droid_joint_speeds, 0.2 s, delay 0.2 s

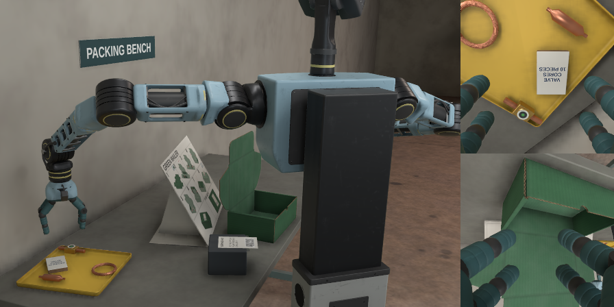R joints 34 71 -54 104 115 -50 -157, 454 -205 972, 16 72 -68, -97 24 2, 35, tips 19 -26 131, 19 26 131, -19 25 131, -19 -25 131. L joints 33 98 -70 75 108 -57 -110, 293 656 916, 0 0 -100, -12 99 0, 80, tips 19 48 131, 19 -49 131, -19 -49 131, -19 48 131. Torso joints 792. Base. Camera -1135 599 1493, 92 -28 -26, -29 -96 2

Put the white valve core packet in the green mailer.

[0.00, 0.01, 0.00, 0.00, 0.01, 0.00, -0.01, 0.69, 0.000, 0.000, 0.000, 0.000, 0.000, 0.000, 0.000, 0.000, 0.000, 0.000, 0.000, 0.000, -0.06, -0.49, -0.02, -0.70, 0.09, 0.06, -0.34, 0.40, 0.000, 0.011, 0.000, 0.000, -0.018, 0.001, 0.000, -0.015, 0.001, 0.000, 0.018, 0.001, 0.000, 0.000, 0.000, 0.00]
